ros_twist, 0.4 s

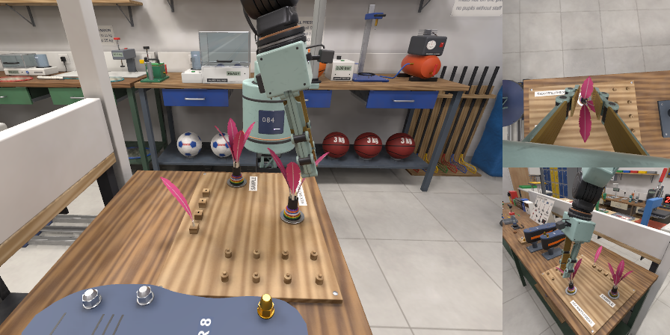R 860 40 156, 7 28 -96, 98 -22 0, 35. Camera 1383 -77 411, -89 -1 -46, -2 100 0

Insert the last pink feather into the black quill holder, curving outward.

twist: {linear: {x: -0.003, y: -0.023, z: 0.063}, angular: {x: 0.00, y: 0.00, z: -0.06}}
gripper: {position: 0.035}
